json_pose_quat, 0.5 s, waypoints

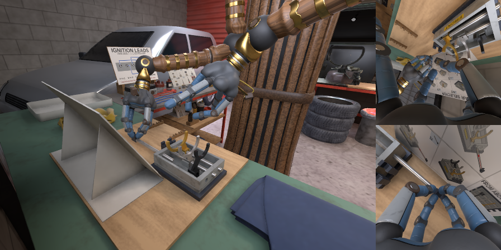R 481 -379 74, 47 19 -86, -12 -95 -28, 25, tips 0 -21 178, 14 0 178, 0 24 178, -14 0 178. L 422 -153 206, 24 -55 -80, 16 83 -53, 16, tips 0 18 179, 146 0 158, 0 -18 179, -146 0 157. Base. Camera 876 114 395, -77 -48 -42, -54 84 3
{"right": {"position": [0.481, -0.379, 0.074], "rotation": [0.123, -0.961, 0.092, -0.232], "gripper": 0.025, "thumb": [0.000, -0.021, 0.178], "index": [0.014, 0.000, 0.178], "middle": [0.000, 0.024, 0.178], "ring": [-0.014, 0.000, 0.178]}, "left": {"position": [0.422, -0.153, 0.206], "rotation": [0.140, 0.044, 0.947, -0.286], "gripper": 0.016, "thumb": [0.000, 0.018, 0.179], "index": [0.146, 0.000, 0.158], "middle": [0.000, -0.018, 0.179], "ring": [-0.146, 0.000, 0.157]}, "base": [0.000, 0.000, 0.000]}

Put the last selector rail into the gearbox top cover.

{"right": {"position": [0.493, -0.296, 0.076], "rotation": [0.127, -0.963, 0.096, -0.216], "gripper": 0.010, "thumb": [0.002, 0.006, 0.160], "index": [-0.014, 0.003, 0.160], "middle": [0.000, -0.013, 0.153], "ring": [0.008, -0.004, 0.164]}, "left": {"thumb": [0.000, 0.017, 0.178], "ring": [-0.146, 0.000, 0.158]}}
